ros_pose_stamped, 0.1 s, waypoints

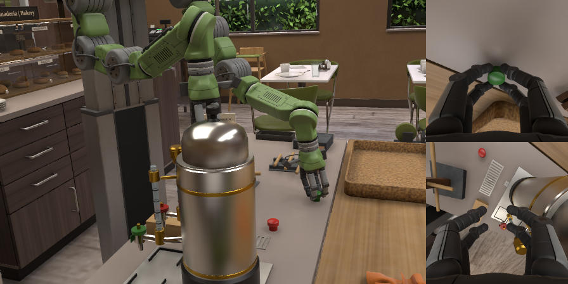R 554 -199 1040, 4 2 -100, 81 -59 2, 33, tips 18 -25 146, 18 25 146, -18 25 146, -18 -25 146. L 602 207 766, 10 14 -99, -81 58 0, 12, tips 19 13 147, 18 -15 147, -18 -14 147, -18 12 147. Base. Camera 1271 -882 1331, -68 67 -29, 71 70 -5
right_pose: {position: {x: 0.5539, y: -0.1989, z: 1.0396}, orientation: {x: -0.890, y: -0.455, z: -0.020, w: 0.000}}
right_gripper: {position: 0.0334}
right_thumb: {thumb_x: 0.0181, thumb_y: -0.0247, thumb_z: 0.1460}
right_index: {index_x: 0.0184, index_y: 0.0246, index_z: 0.1464}
right_middle: {middle_x: -0.0184, middle_y: 0.0254, middle_z: 0.1463}
right_ring: {ring_x: -0.0184, ring_y: -0.0250, ring_z: 0.1464}
left_pose: {position: {x: 0.6015, y: 0.2073, z: 0.7660}, orientation: {x: -0.457, y: 0.886, z: 0.038, w: 0.075}}
left_gripper: {position: 0.0116}
left_thumb: {thumb_x: 0.0186, thumb_y: 0.0126, thumb_z: 0.1469}
left_index: {index_x: 0.0184, index_y: -0.0150, index_z: 0.1468}
left_middle: {middle_x: -0.0184, middle_y: -0.0142, middle_z: 0.1472}
left_ring: {ring_x: -0.0184, ring_y: 0.0117, ring_z: 0.1469}
base: {forward: 0.0000, left: 0.0000, turn_left: 0.000}

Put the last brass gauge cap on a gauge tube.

right_pose: {position: {x: 0.5539, y: -0.1989, z: 1.0403}, orientation: {x: -0.890, y: -0.455, z: -0.020, w: 0.000}}
right_gripper: {position: 0.0337}
right_thumb: {thumb_x: 0.0181, thumb_y: -0.0248, thumb_z: 0.1460}
right_index: {index_x: 0.0184, index_y: 0.0253, index_z: 0.1458}
right_middle: {middle_x: -0.0184, middle_y: 0.0255, middle_z: 0.1463}
right_ring: {ring_x: -0.0184, ring_y: -0.0251, ring_z: 0.1464}
left_pose: {position: {x: 0.6010, y: 0.2076, z: 0.7669}, orientation: {x: -0.460, y: 0.884, z: 0.040, w: 0.078}}
left_gripper: {position: 0.0000}
left_thumb: {thumb_x: 0.0186, thumb_y: 0.0076, thumb_z: 0.1438}
left_index: {index_x: 0.0184, index_y: -0.0060, index_z: 0.1428}
left_middle: {middle_x: -0.0184, middle_y: -0.0052, middle_z: 0.1432}
left_ring: {ring_x: -0.0184, ring_y: 0.0027, ring_z: 0.1429}
base: {forward: -0.0001, left: 0.0000, turn_left: 0.000}
